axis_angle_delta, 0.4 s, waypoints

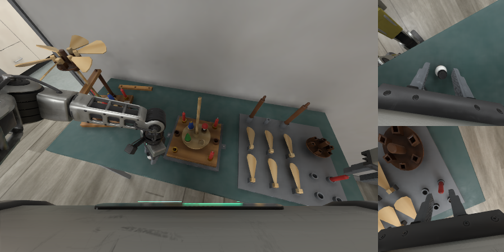R 202 -546 905, 0 0 -100, -50 -87 0, 34. L 291 160 827, -19 28 -94, 82 57 0, 48. Base. Head 0 57. Camera 110 0 1333, 55 0 -84, 0 -100 0

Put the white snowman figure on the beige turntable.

right position: 0.0 0.1 0.1
left position: -0.1 0.0 -0.1; rotation: -0.99 0.12 0.11 0.2; gripper: 0.8
base: -0.1 0.0 0.0
